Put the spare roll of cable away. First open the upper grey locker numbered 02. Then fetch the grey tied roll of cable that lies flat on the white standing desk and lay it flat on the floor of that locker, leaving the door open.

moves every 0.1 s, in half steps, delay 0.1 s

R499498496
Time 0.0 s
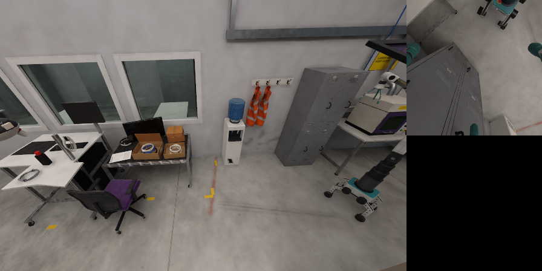C535 R999665672500600500410500456175t500404700i583548700m417548700e999636618

B500502499
B501508496
B503517492
B505527489
B507535485
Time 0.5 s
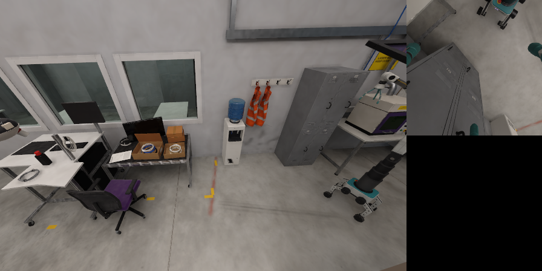C535 R999665672499600500409499458175t500404700i583548700m417548700e999636617

B508542482
B509548479
B510553476
B512558473
B513562471
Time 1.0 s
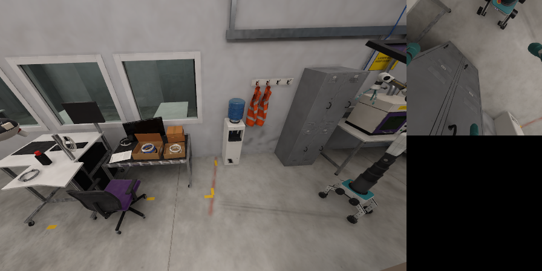C535 R999665667500600500406500465175t500404700i583548700m417548700e999636609

B513565470
B513567470
B514569470
B514569469
B513567470
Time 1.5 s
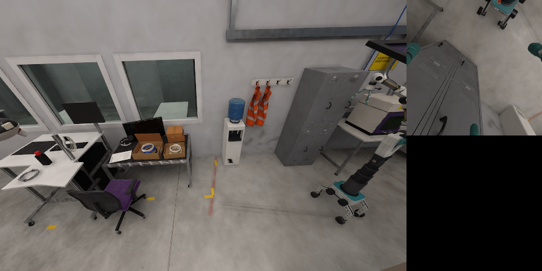C535 R994665665500600500403500476175t500404700i583548700m417548700e999636600

B513564471
B512561472
B511557474
B510552477
B509546480
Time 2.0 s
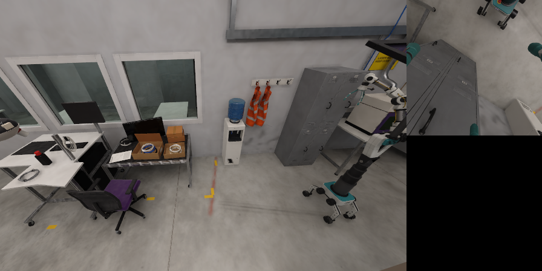C535 R973665664500600500401500486175t500404700i583548700m417548700e999636594

B507539483
B506531486
B504523490
B503514493
B501506497
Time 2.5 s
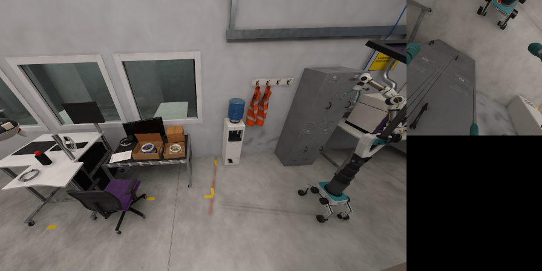C535 R961665665500600500400500492175t500404700i583548700m417548700e999636592

B500505498
B497510495
B496520491
B494529487
B493538483
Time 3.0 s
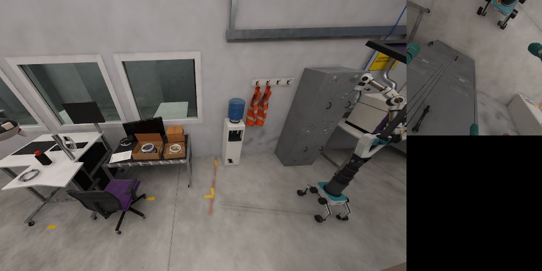C535 R963665663499600500400499494175t500404700i583548700m417548700e996636590

B492545479
B491550476
B490554474
B489559472
B488563470
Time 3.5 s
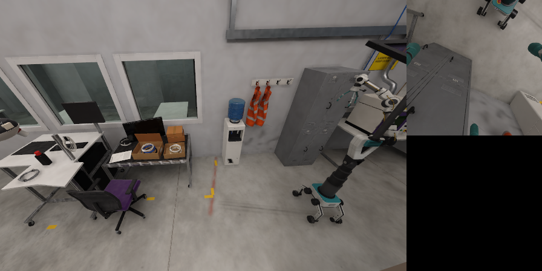C535 R943665655500600500400500503175t500404700i583548700m417548700e973636581

B488566469
B488568468
B488569467
B488568467
B488567469
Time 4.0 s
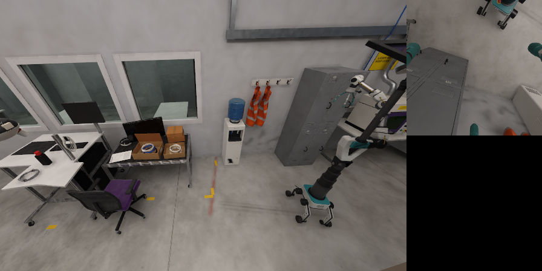C535 R922665646500600500401500515175t500404700i583548700m417548700e943636569

B489564470
B489560471
B490555474
B491550477
B492543479
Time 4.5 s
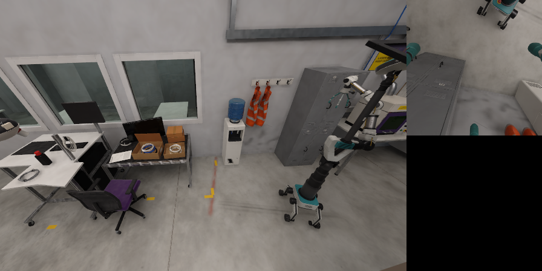C535 R902665641500600500403500525175t500404700i583548700m417548700e915636561

B493536482
B494529487
B496521491
B498512494
hold
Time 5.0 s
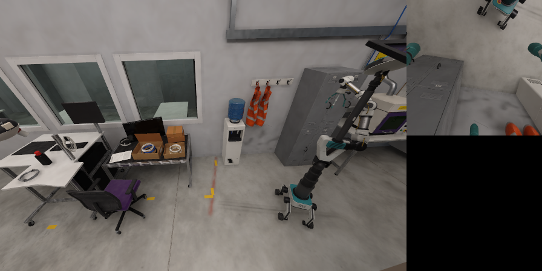C535 R891665639500600500405500530175t500404700i583548700m417548700e898636558

hold
hold
hold
hold
hold
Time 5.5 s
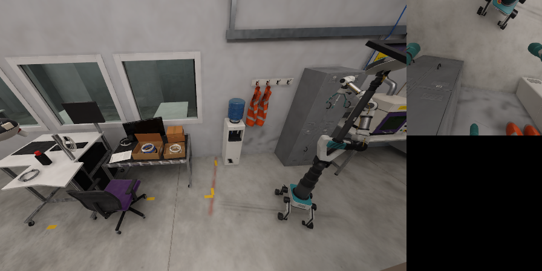C535 R893665639500600500405500531175t500404700i583548700m417548700e898636558

R505506509508498497500t500501500i499500500m501500500e526502489
R524516519517496496500t500507500i494497500m506497500e556502475
R549526529529494496500t500512500i490494500m510494500e592508458
R564534537537494497500t500511500i490494500m510494500e616520451
R571540542541492495500t500511500i491494500m509494500e626532448
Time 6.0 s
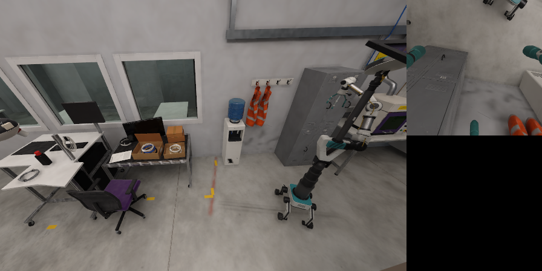C535 R898668644502599511404498528159t500414700i574543700m426543700e905636555

R573542546543492494500t500511500i491494500m509494500e629544453
R572542548545492494500t500511500i491495500m509495500e619548451
R572542548545492494500t500511500i490495500m510495500e612552450
R570544548545492494500t500511500i490495500m510495500e611566454
R570544548545492494500t500511500i490495500m510495500e607572458
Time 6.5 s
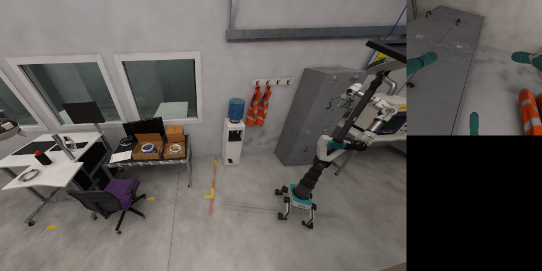C535 R915677656503590542403494522123t500433700i559534700m441534700e931645544

R572546550545492494500t500511500i490494500m510494500e597576456
R574546550545492494500t500511500i490494500m510494500e585574455
R574546548543492492500t500511500i490494500m510494500
R574546548543492492500t500503500i498498500m502498500
R574546550543492494500t500511498i486492498m514492498
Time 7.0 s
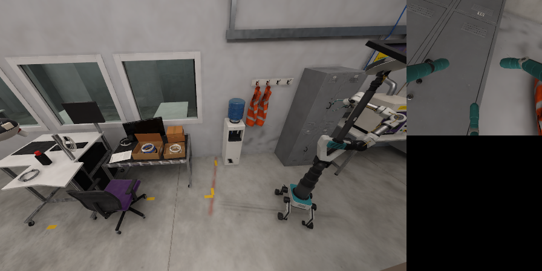C535 R932687670504571570401492513086t500451700i543525700m457525700e951660535

R574548550545492494500t500502500i498499500m502499500
R576548550545492494500t500504500i496498500m504498500
R574548550545492492500t500499501i502501501m498501501e551590479
R574548552545492492500
R572548552545490494500
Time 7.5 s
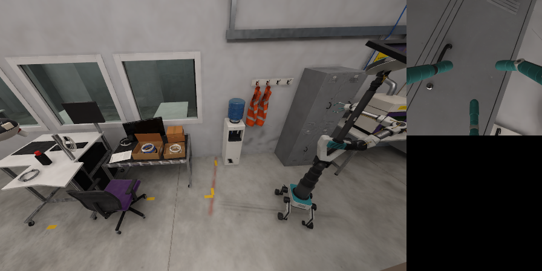C535 R949696683502545589400494505075t500456700i538522700m462522700e964678530

R570546550543492494500
R565542545539492493500
R557538542535492495500
R552534537533494494500
R548530535531494496500
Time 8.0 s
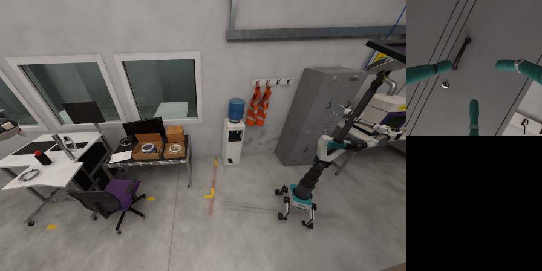C535 R963704695497517598400497498075t500456700i538522700m462522700e971699532

R545528528527496496500
R537522523523496497500
R524514513
R509504505508500499500
R500496500
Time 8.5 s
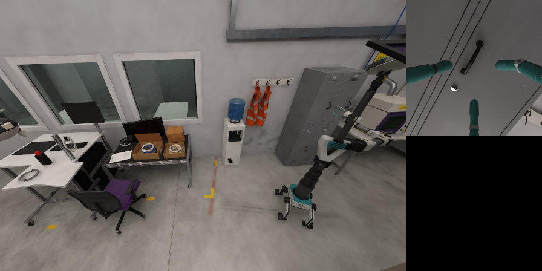C535 R972709701494501600400500494075t500456700i538522700m462522700e972722538

hold
hold
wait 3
R494494497
hold
hold
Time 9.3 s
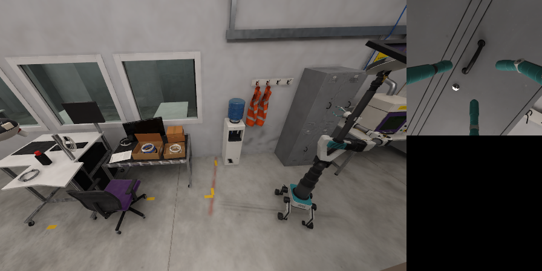C535 R972708701495500600400500495075t500456700i538522700m462522700e972724539

hold
R495494522t500503500i497498500m503498500
R492494545t500505500i495497500m505497500
R488496573t500505500
R488498587t500505500i495497500m505497500
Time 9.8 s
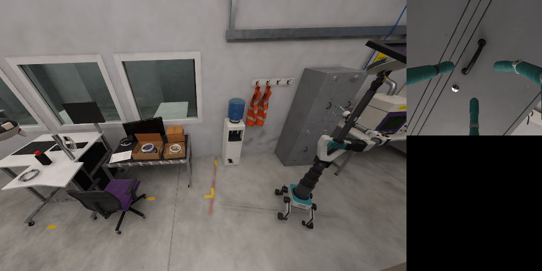C535 R971708706495500600400500495067t500460700i535520700m465520700e971724542

R490496593t500505500i495497500m505497500
R490494591t500506500i495497500m505497500
R489494579t500506500i495497500m505497500
R491496565t500506500i495497500m505497500
R493496550t500506500i495497500m505497500
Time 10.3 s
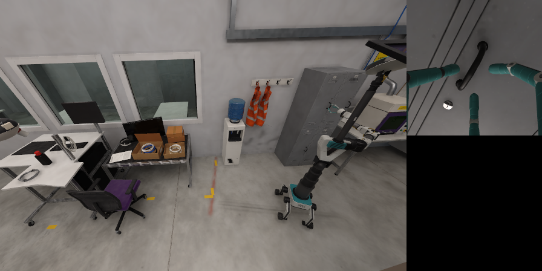C535 R969708725494500600400500494050t500469700i527516700m473516700e963722561

R495496538t500506500i495497500m505497500
R495496524t500506500i495497500m505497500
Rt500506500i495497500m505497500
Rt500506500i495497500m505497500
Rt500506500i495497500m505497500
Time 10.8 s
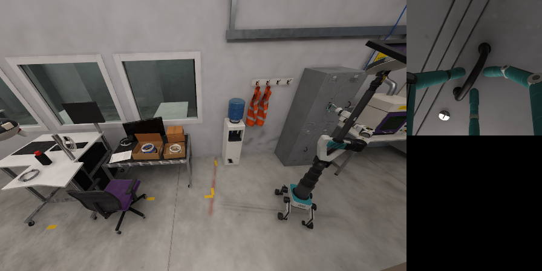C535 R969708732495500600400500495030t500479700i519511700m481511700e957720570

Rt500506500i495497500m505497500
Rt500506500i495497500m505497500
R496498497t500506500i495497500m505497500
Rt500506500i495497500m505497500
Rt500506500i495497500m505497500
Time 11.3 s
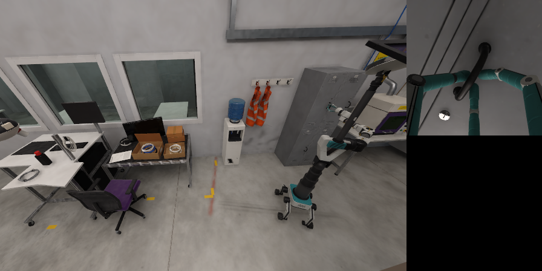C535 R969708732495500600400500495011t500489700i511506700m489506700e957720570

Rt500506500i495497500m505497500
Rt500501500i495497500m505497500
Rt500503499i498499499m502499499
Rt500512495i487492493m513492493
Rt500526488i470483483m530483483
Rt500538479i456475470m544475470
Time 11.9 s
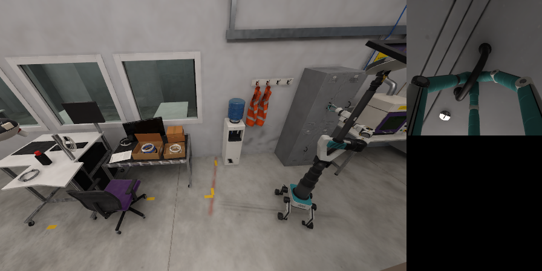C535 R969708732495500600400500495000t500494700i505502699m495502699e957720570

R493496495t500532483i463479476m537479476
R490496487500502500500t500523489i473484484m527484484
R487496474500506500500t500514494i483490491m517490491
R485496464500508498500t500506498i494496497m507496497
R482496455500510498500t500510496i492495496m509496496
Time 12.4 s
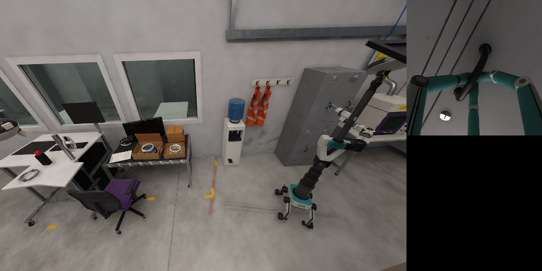C535 R969708731496500600400500496000t500493699i504501698m496500698e958721569

R476496440500516498500t500526488i473485484m527486484
R470496425500520500500t500540477i458476469m542477469
R461496414500524500500t500540477i457476468m543476468
R451494411502526500500t500532483i465480476m534480476
R447494414502530498500t500492502i505503503m493503503
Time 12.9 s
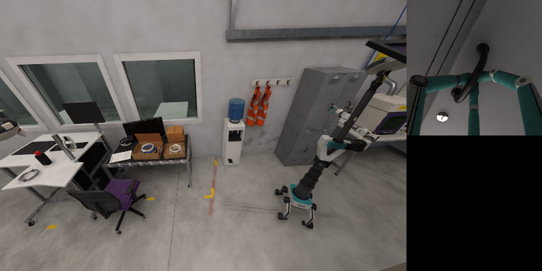C535 R966708719508501600400500508000t500495697i504500697m498501697e964728558

R443496416502530500500t500491502i503503503m495502503
R436496419500530500500t500492501i503503502m495502503
R429496424500530500500t500495500i499501500m499501501
R423496429500530500500t500497500m502499500
R418496437500530500500t500497500i498499500m503499500
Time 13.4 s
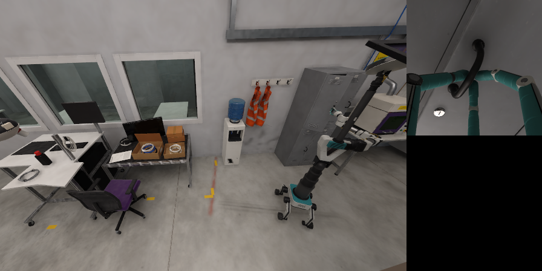C535 R956708700530500596404500530007t500485699i507503699m493503700e967733551

R415498442500530500500i501501500m500501500
R410498448500530500500t500514495i483491491m517491491
R407498455500530498500t500530487i465480478m535480478
R402498463500530498500t500538481i455475467m545475467e448504586
R399498470500530500500t500532484i456478469
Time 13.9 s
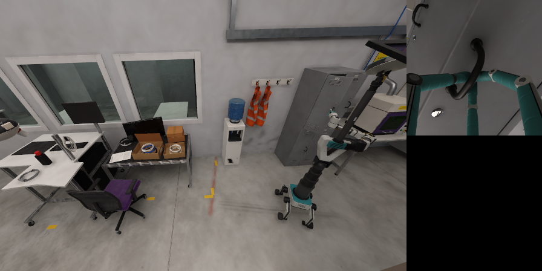C535 R939708687550500587413500550000t500491696i504499697m496499697e961736562

R396496476500530500500m544477469
R395498484500530500500t500529486i456477469
R396496490500530500500
R397496498500530500500i455477469m545477469
R398494505502528500500e361558588
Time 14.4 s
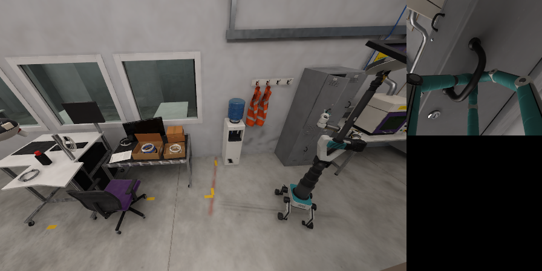C535 R919708682567500574426500567000t500494694i503499697m497499697e942736585

R412496508500524500500e351590571
R430502509500520500500e364594548
R459502503500514498500e414556523
R482500498500508498500t500529486
hold
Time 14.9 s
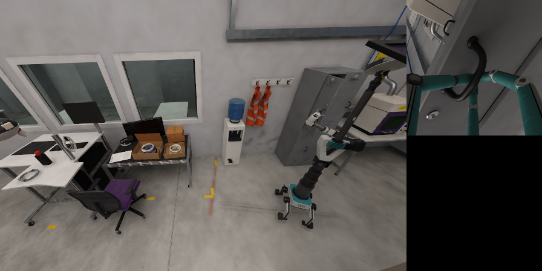C535 R902708683579500561439500579000t500494694i503500697m497500697e914749599

hold
hold
Ri456476470
Rt500518492i467482480m533483479
R496498497t500497501i495498496m505499495e496512497
Rt500479505i518512502m482512501e496514497
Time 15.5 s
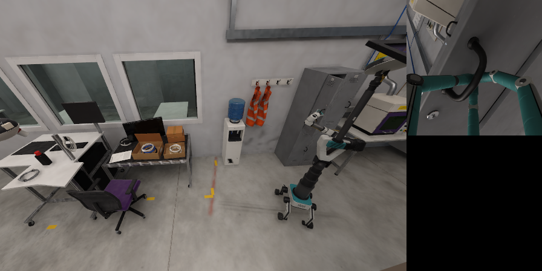C535 R902708683580500560440500580000t500494694i503501697m496500697e912750599

Rt500478505i522514502m479514502
hold
hold
hold
hold
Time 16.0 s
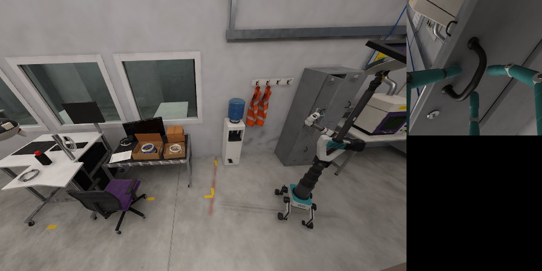C535 R902708682580500560440500580044t500472699i525514699m475514699e911752599

hold
Re494512497
R496496499e488518498
Re484522498
hold
R496498499e486518496
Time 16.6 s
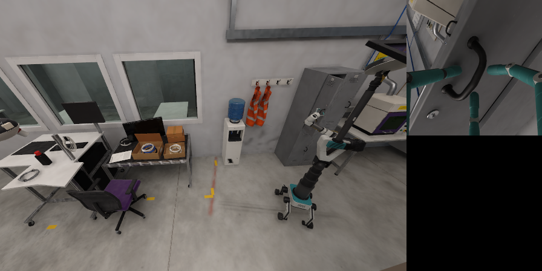C535 R902708683580500560440500580045t500472699i525515699m475515699e909754599

R496498499e484520496
R494498499e482520498
R489498494e482520498
R483498490e480518499
R478496485e476518499
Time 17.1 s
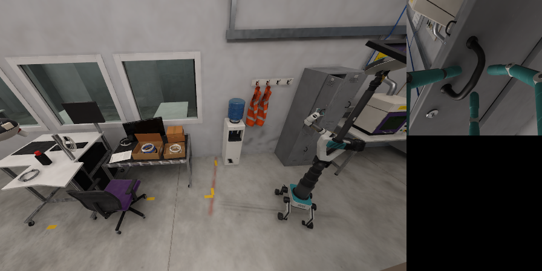C535 R901708682580500560440500580045t500472699i525515699m475515699e906758599

R472498482e474520499
R463498473e464524499
R454498466e452530498
R448498463e444532497
R454498468e444532495
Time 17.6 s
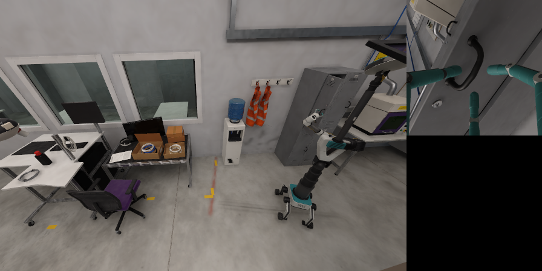C535 R894708677579500561439500579045t500472699i525515699m475515699e898762599

R469498478e460524495
hold
hold
hold
hold
hold
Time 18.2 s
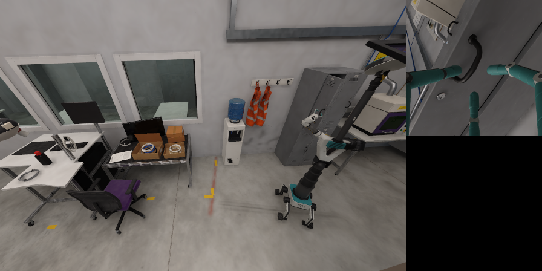C535 R889708674580500560440500580045t500472699i525515699m475515699e891767598

hold
B498504501
B496511502
B494519502
B492526503
B489532504
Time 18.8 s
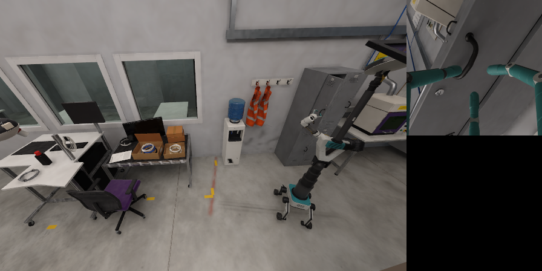C535 R884708674579500561439500579045t500472699i525515699m475515699e886766598

B487537505
B485541505
B484546506
B482550506
B481555507
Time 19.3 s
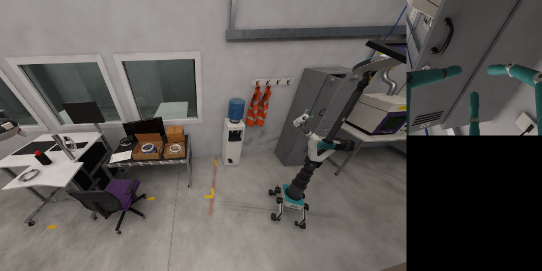C535 R856708674578500562438500578045t500472699i525515699m475515699e861766599

B480559508
B478562508
B477564508
B477566509
B477568509
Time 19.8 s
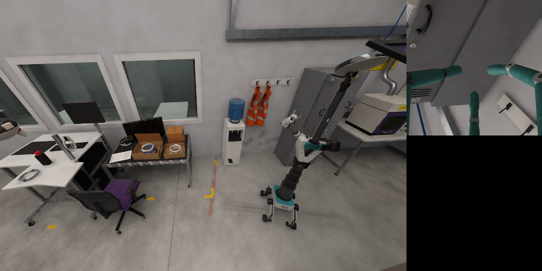C535 R816708674576500565435500576045t500472699i525515699m475515699e825766598

B476569509
B476568509
B476568509
B476567508
B477565508
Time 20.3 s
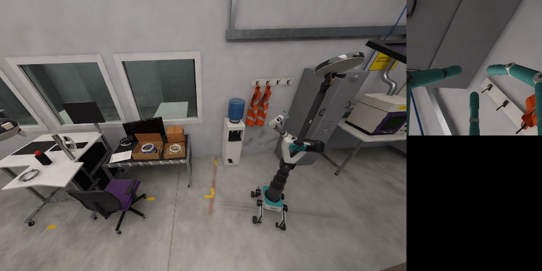C535 R772708672574500567433500574045t500472699i525515699m475515699e784766597

B478562508
B479559508
B480556507
B482552507
B484548506
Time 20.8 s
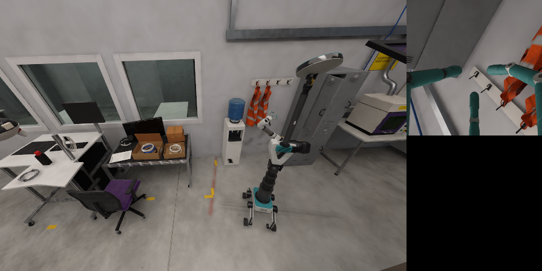C535 R733708669572500569431500572045t500472699i525515699m475515699e746767594

B485543506
B487538505
B489532504
B491526503
B493520503
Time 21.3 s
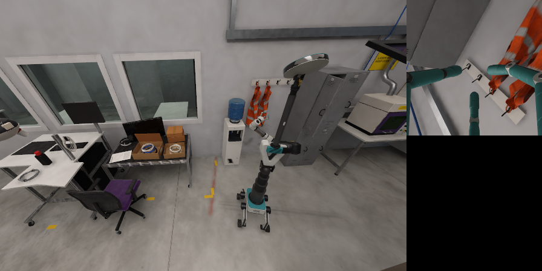C535 R708708667571500571429501571045t500472699i525515699m475515699e721767592

B495514502
B498507501
B499502500
B498502500
B496506500
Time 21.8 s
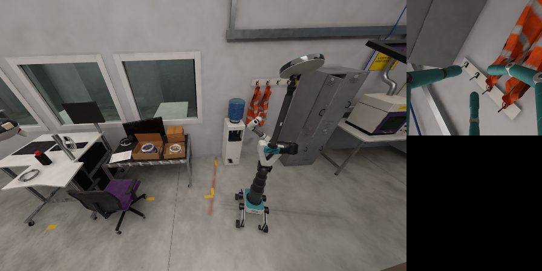C535 R701708666570500571429501570045t500472699i525515699m475515699e714767591

B494510501
B492513501
B490516501
B488519501
B486521502
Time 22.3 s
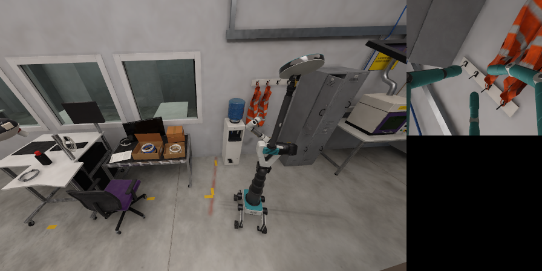C535 R694708663570500571429500570045t500472699i525515699m475515699e707766589

B484523502
B482526502
B480529502
B479532503
B477535503
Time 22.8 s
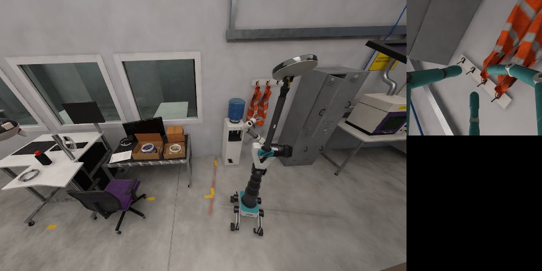C535 R678708656570500572428500570045t500472699i525515699m475515699e692766582

B475538503
B473541503
B472543504
B471545504
B469546504
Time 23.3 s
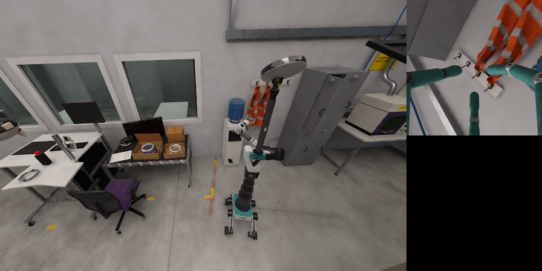C535 R651708646569500573427500569045t500472699i525515699m475515699e667766572

B468548504
B466551504
B465553504
B464554504
B463556504
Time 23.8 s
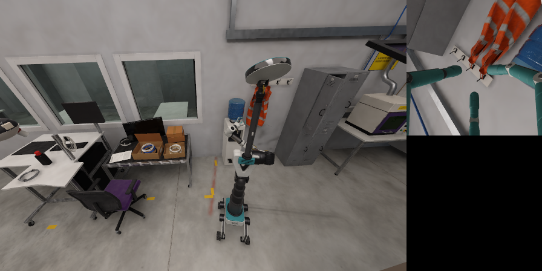C535 R619708632567500574426500567045t500472699i525515699m475515699e637766559

B462558505
B461559505
B461559505
B460560505
B459561505
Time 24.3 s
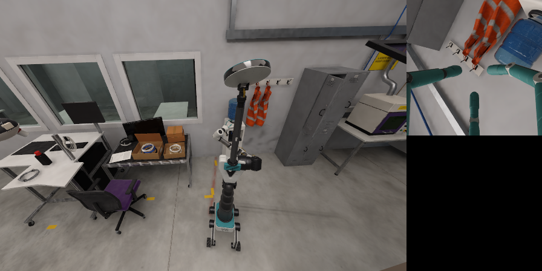C535 R582708616566500575425500566045t500472699i525515699m475515699e602766543

B459562505
B459563505
B458564505
B458564505
B458563505
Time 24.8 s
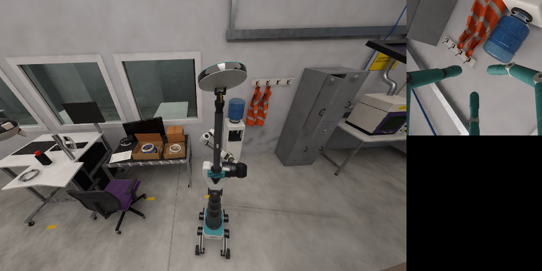C535 R543708598565500576424500565045t500472699i525515699m475515699e564766526

B458563505
B458563505
B458563505
B458562505
B459562505
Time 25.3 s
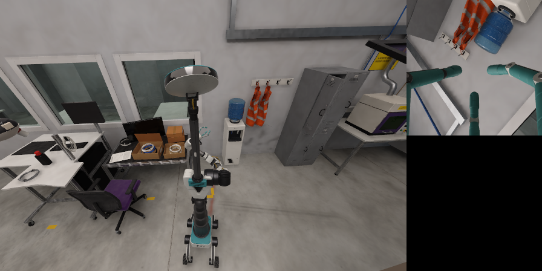C535 R507708580563500577423500563045t500472699i525515699m475515699e526766507

B460561505
B460560505
B461559505
B462558505
B463556504
